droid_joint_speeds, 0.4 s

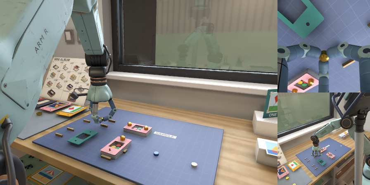R joints -43 27 93 -10 52 14, 373 356 45, 0 1 -100, 82 57 1, 12, tips 0 -14 133, 12 7 132, -13 7 132. Torso joints 152. Base. Camera 6 -218 338, 69 68 -26, 70 -71 0

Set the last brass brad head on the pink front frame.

[0.17, -0.47, 0.71, 0.00, -0.26, -0.13, 1.00, 0.000, 0.000, 0.000, 0.000, 0.000, 0.000, 0.000, 0.000, 0.000, 0.000, 0.000, 0.000, 0.000]
